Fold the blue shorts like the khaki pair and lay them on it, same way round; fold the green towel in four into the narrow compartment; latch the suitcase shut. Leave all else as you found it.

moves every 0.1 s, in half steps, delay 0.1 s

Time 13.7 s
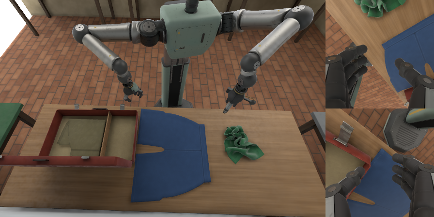C559 R454728407508599510576487564050t500463645i523531647m500531647r477531647e396637445 L595699372500600501439501421051t500537645i523469647m500469647r477469647e645600421

R511502500499492502500t500502500i500499500m500499500r500499500e501530481 L491514505500494500500t500498500i500501500m500501500r500501500e495512487
R510504497500492500500t500503500i500499500m500499500r500499500e503514482 L490514503500494500500t500497500i500501500m500501500r500501500
R509506499500492500500t500498501i500504501m500504501r500504501e503508482 L490514503500494500500t500501501i500496501m500496501r500496501
R509504499498492499500e502506486 L490514504498494499500
R506502500498494499500e502504490 L480526507498490499500
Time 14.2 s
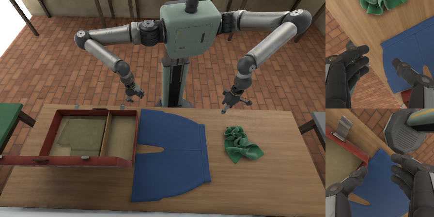C559 R457730406507599510570488570043t500468645i523529646m500529646r477529646e396643442 L592703372500600501443501418043t500532645i523471646m500471646r477471646e644603419

L468548509500482500500
L472544506500484500500
L486522503499492502500
hold
hold
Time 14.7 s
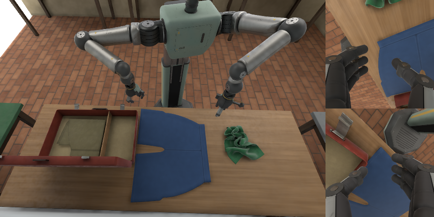C559 R457730406507599510569488571045t500468645i523530647m500530647r477530647e396644442 L586712373500600500452500412045t500532645i523470647m500470647r477470647e641608414

hold
hold
L501498503
L503498503
L505498504
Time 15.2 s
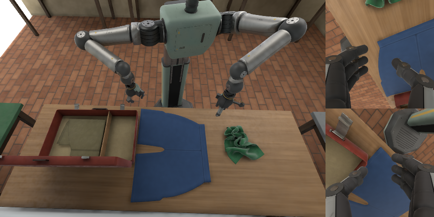C559 R457730406507599510569488571045t500468645i523530647m500530647r477530647e396644442 L586711373500600500452500412045t500532645i523470647m500470647r477470647e641608414

R503498503
hold
hold
R511506500499492502500e506506481 L492514503500496500500
R520514499497486501500e506516470 L485528505500490500500e494512489
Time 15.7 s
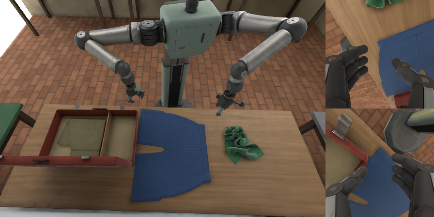C559 R458731406506599510568488573045t500468645i523530647m500530647r477530647e397644440 L586712373500600500453500412045t500532645i523470647m500470647r477470647e641609413

R521516496497482501500e507518468 L483536506500488500500e482522480
R519514497498484499500e507514473 L485532505501490498500e491514485
R516514502498486499500e506512479 L487528505500490500500e487522484
R514512503497486501500e506502479 L490526504500492500500
R514510503497488501500 L490524504500492500500
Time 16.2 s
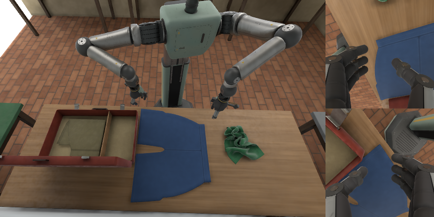C559 R462735405505599509557490581045t500468645i523530647m500530647r477530647e398648435 L582720374500600501461500408045t500532645i523470647m500470647r477470647e638613410

R514516503497486501500 L490530504500490500500
R517524505496480500500 L485542505498488499500
R520528504496476500500e514476456 L483550506498486499500
R519532501496474500500 L481556505500484500500
R517534500496472500500 L483558504499482502500
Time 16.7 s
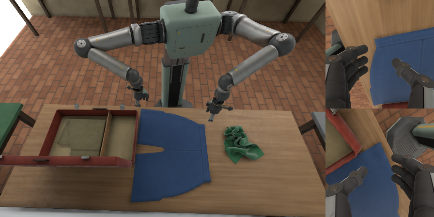C559 R466742406502600506540494592045t500468645i523530647m500530647r477530647e402641422 L577733374501600501473501404045t500532645i523470647m500470647r477470647e633623404

R514536502496472500500 L487560505499482502500
R512538503495472502500e514520471 L490562504500482500500e494530489
R508538501496472500500e509532482 L490560503498482499500e483542484
R506542502496470500500e509528484 L492562503498482499500e481554488
R506542502494472500500e509522484 L494564504500482500500e486552488
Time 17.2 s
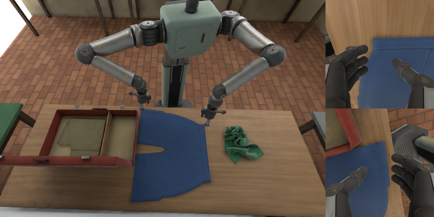C559 R469753405500600502514498599045t500468645i523530647m500530647r477530647e406644413 L574750375500600500490500400045t500532645i523470647m500470647r477470647e629635401

R506534502496476500500e507520488 L498554504500484500500
R504518502497486501500 L503530503
L501506503
hold
R500498504
